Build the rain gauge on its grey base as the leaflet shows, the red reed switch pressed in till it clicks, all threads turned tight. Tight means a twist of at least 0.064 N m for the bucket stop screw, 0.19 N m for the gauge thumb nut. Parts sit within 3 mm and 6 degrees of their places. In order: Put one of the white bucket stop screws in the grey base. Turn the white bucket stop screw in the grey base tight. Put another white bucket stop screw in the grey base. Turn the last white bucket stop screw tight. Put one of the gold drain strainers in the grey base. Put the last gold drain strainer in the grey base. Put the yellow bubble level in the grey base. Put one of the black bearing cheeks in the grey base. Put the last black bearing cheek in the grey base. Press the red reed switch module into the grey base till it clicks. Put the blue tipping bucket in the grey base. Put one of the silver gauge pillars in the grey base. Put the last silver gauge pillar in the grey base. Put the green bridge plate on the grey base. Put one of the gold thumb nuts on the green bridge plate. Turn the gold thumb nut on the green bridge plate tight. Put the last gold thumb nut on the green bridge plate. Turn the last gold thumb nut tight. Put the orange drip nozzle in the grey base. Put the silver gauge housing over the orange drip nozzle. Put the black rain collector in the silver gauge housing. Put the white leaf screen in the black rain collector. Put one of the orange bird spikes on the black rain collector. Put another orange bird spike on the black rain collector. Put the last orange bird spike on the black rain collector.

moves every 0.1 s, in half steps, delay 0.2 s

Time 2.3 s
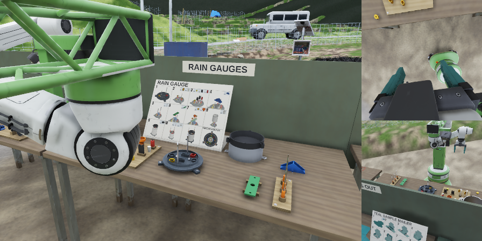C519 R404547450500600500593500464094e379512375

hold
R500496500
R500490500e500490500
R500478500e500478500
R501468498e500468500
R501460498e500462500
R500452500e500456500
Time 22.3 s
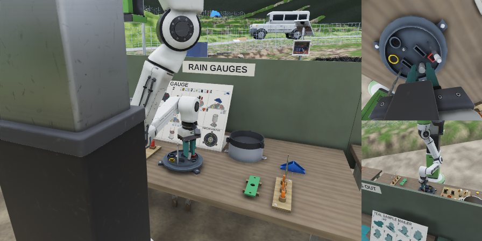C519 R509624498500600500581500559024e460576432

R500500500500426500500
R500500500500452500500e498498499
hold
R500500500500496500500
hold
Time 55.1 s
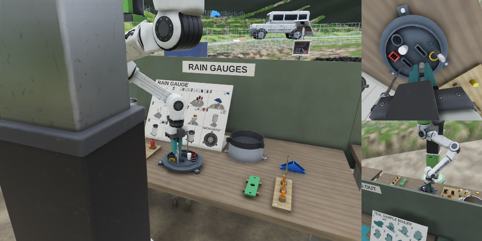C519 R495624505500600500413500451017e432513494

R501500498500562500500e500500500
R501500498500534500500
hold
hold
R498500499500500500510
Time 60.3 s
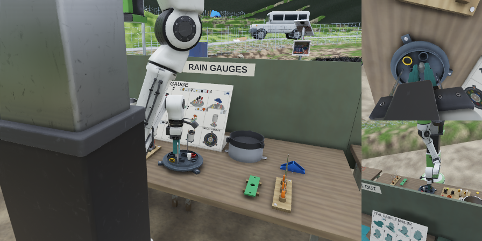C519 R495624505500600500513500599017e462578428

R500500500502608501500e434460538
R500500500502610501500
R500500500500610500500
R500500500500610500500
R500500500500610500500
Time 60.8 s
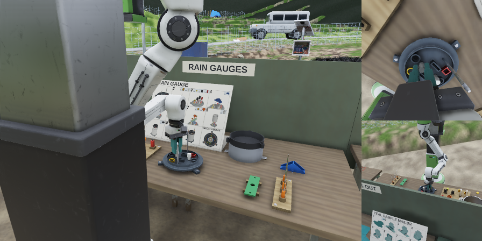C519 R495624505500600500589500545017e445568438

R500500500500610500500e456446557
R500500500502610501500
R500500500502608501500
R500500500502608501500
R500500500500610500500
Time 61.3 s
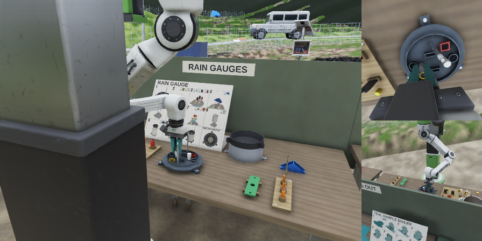C519 R495624505500600500585499447017e431552453

R500500500500610500500
R500500500502610501500
R500500500502610501500
R500500500502610501500
R500500500500608500500
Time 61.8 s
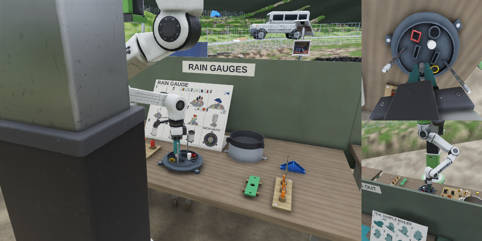C519 R495624505500600500499500400017e425535471

R500500500500608500500
R500500500502610501500
R500500500502610501500e521446554
R500500500500610500500
R500500500500610500500e529456547
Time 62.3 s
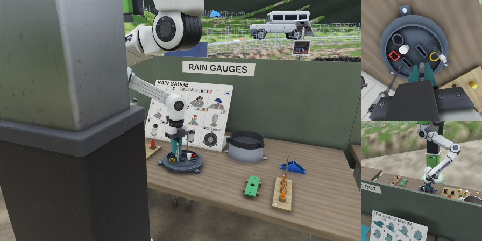C519 R495624505500600500414500449017e428519487

R500500500500606500500e517476525
R500500500500586500500e502502501
R500500500500562500500e497504496
R500500500500532500500
R500500500500510500500
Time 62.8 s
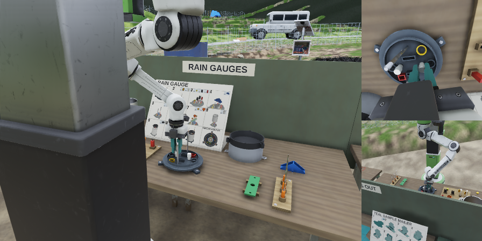C519 R495624505500600500409500541017e433511496

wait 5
R500502500
hold
hold
R500500500
hold
hold
hold
R500500500500500500510
R500500500500500500507
hold
hold
hold
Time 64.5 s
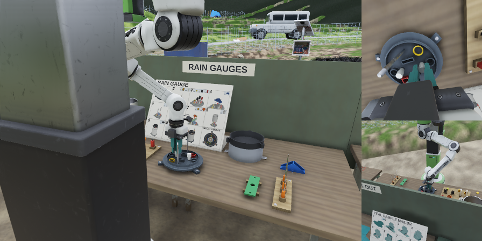C519 R495624505500600500415500553017e434511496

hold
R500500500500492500500
R500500500502472501500
R500500500502446501500
R501500498500418500500
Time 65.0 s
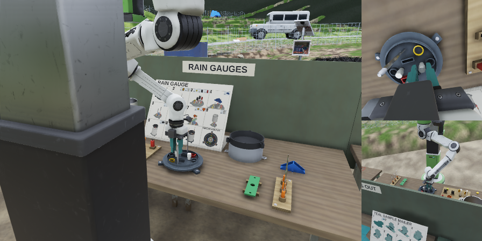C519 R495624505500600500413500549024e433511496

R501500498500398500500
R500500500500392500500
R500500500500390500500
R498500499500390500500e486562436
R500500500500390500500
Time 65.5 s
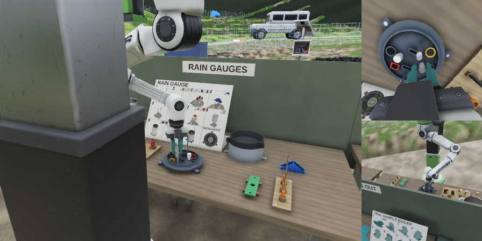C519 R495624505500600500405500468024e428522485

R500500500500390500500
R501500498500392500500
R501500498499392502500e513566435
R500498500499390502500
R500500500500390500500
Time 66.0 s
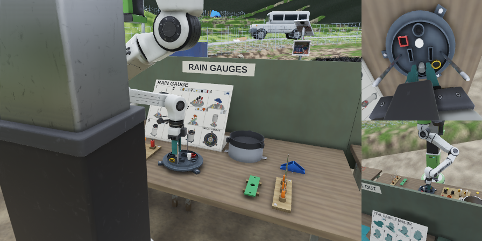C519 R495624505500600500478500402024e426538468

R500500500502392501500
R502500501499392502500
R502500501499390502500
R501500498500390500500e551562438
R501498498500390500500
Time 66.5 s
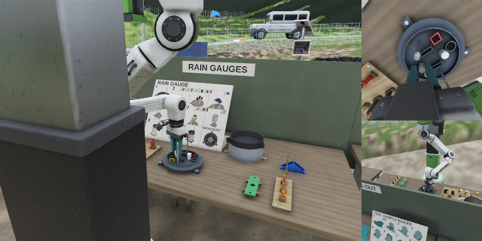C519 R495624505500600499572500431024e432555451

R500500500500392500500
R499500502500392500500
R500500500499390502500e569546455
R500500500499390502500
R502498501500392500500
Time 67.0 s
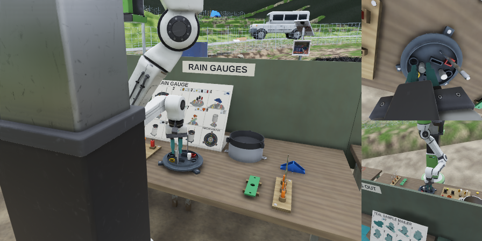C519 R495624505501600500597499526024e447570436

R500498500500392500500e566530471
R501500498499390502500e551522480
R500500500499400502500e524510491
R500500500500422500500e503502499
R500500500500446500500
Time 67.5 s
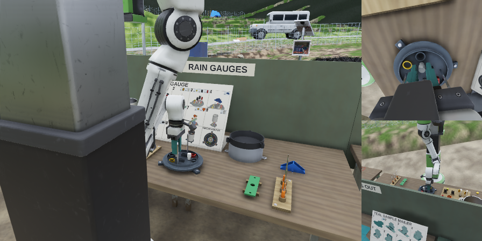C519 R495624504500600500529500596024e465578428

R500498500500474500500
hold
hold
R500500500500500500490
hold
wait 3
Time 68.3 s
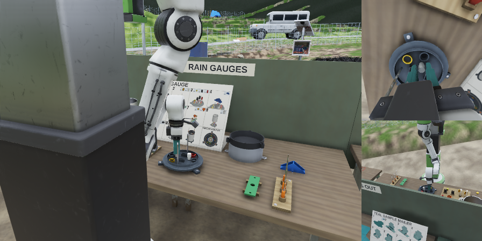C519 R495624505500600500496500600024e466579427

R500500500
R500500500500510500495
R500500500500530500500
R500500500500554500500
R500500500500582500500
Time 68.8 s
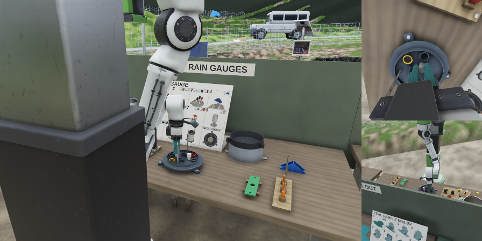C519 R495624505500600500499500600017e466579427

R500500500500602500500
R500500500500608500500e432464532
R500500500502610501500
R500500500502610501500
R500500500500610500500
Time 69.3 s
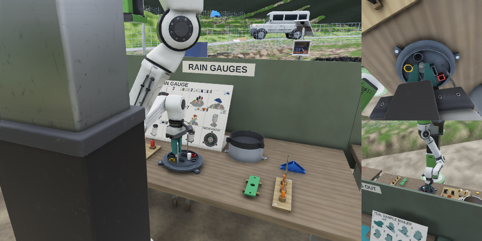C519 R495624505500600499569500573017e452572434

R500500500500610500500e445450552
R500500500500608500500
R500500500500608500500
R500500500500610500500
R500500500502610501500
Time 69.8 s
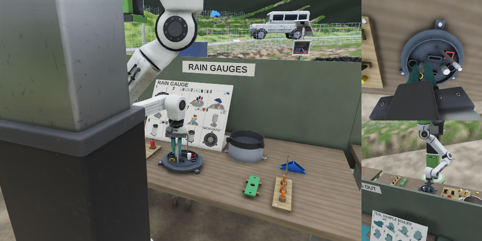C519 R495624505500600500598500479017e435559447

R500500500502610501500
R500500500500610500500
R500500500500610500500
R500500500502608501500
R500500500502608501500
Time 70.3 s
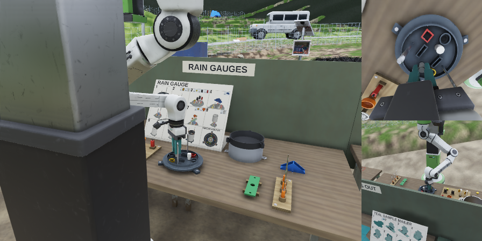C519 R495624505500600500532500405017e426541464

R500500500500610500500e506446558
R500500500500610500500
R500500500502610501500
R500500500502610501500
R500500500500610500500
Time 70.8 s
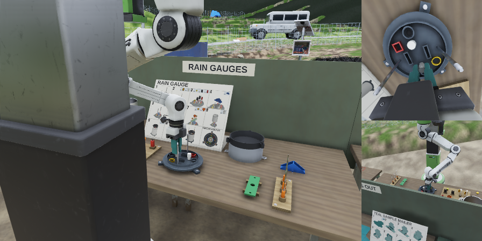C519 R495624505500600500436500423017e426526481

R500500500500608500500
R500500500500608500500e527464541
R500500500500602500500e511482518
R500500500502580501500e500502500
R500500500502554501500
